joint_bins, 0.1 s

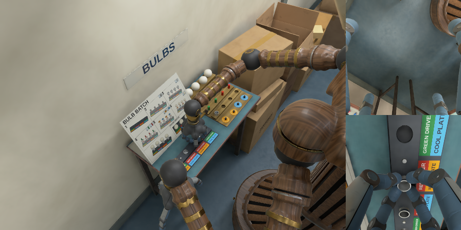R joints 5 66 -94 90 65 -87 -50, 557 174 35, 0 0 -100, -72 69 0, 19, tips 0 -18 179, 20 0 178, 0 21 179, -19 0 178. L joints -66 -66 102 140 82 -116 112, 318 538 261, 0 0 -100, 0 -100 0, 195, tips 0 110 179, 110 0 179, 0 -110 179, -110 0 179. Torso joints 357. Base. Camera 52 723 1219, 48 -40 -78, -74 -66 -11

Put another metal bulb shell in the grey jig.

128 128 128 128 128 128 128 6 128 124 130 133 128 130 128 134 130 123 128 130 128 128 128 128 128 128 128 255 128 128 128 128 128 128 128 128 128 128 128 128 128 128 128 128
